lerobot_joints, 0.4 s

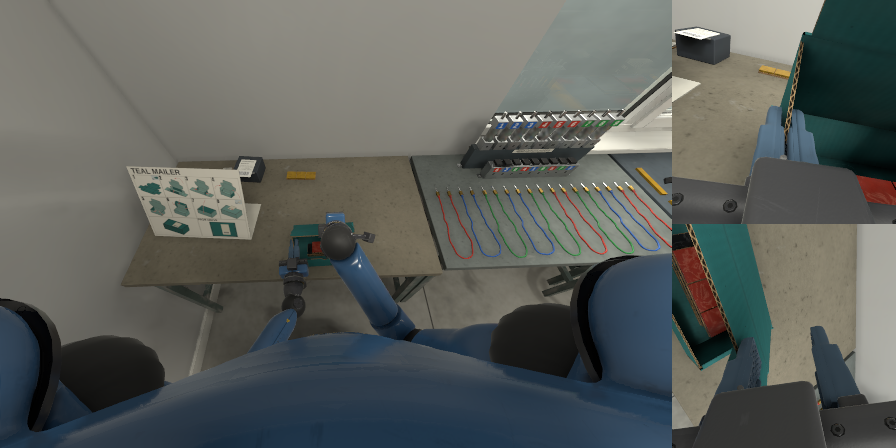R joints -39 1 130 -25 -94 -61, 470 -24 262, 68 0 -74, 74 -1 68, 45. L joints -28 -19 91 -118 -34 124, 483 123 118, 100 2 -1, 2 -100 1, 6. Torso joints 727. Base. Camera 99 -4 858, 53 -4 -85, -7 -100 0
{"right_j1.pos": -38.6, "right_j2.pos": 0.6, "right_j3.pos": 129.9, "right_j4.pos": -25.0, "right_j5.pos": -94.3, "right_j6.pos": -60.8, "right_grip.pos": 48, "left_j1.pos": -28.4, "left_j2.pos": -19.4, "left_j3.pos": 91.0, "left_j4.pos": -117.8, "left_j5.pos": -33.9, "left_j6.pos": 123.7, "left_grip.pos": 7, "t1.pos": 726.7, "forward.pos": 0.0, "left.pos": 0.0, "turn_left.pos": 0.0}

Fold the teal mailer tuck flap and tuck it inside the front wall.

{"right_j1.pos": -38.5, "right_j2.pos": -0.6, "right_j3.pos": 126.3, "right_j4.pos": -21.8, "right_j5.pos": -95.3, "right_j6.pos": -59.5, "right_grip.pos": 48, "left_j1.pos": -28.4, "left_j2.pos": -19.2, "left_j3.pos": 90.8, "left_j4.pos": -117.8, "left_j5.pos": -33.8, "left_j6.pos": 123.7, "left_grip.pos": 0, "t1.pos": 726.6, "forward.pos": -0.1, "left.pos": 0.0, "turn_left.pos": 0.0}
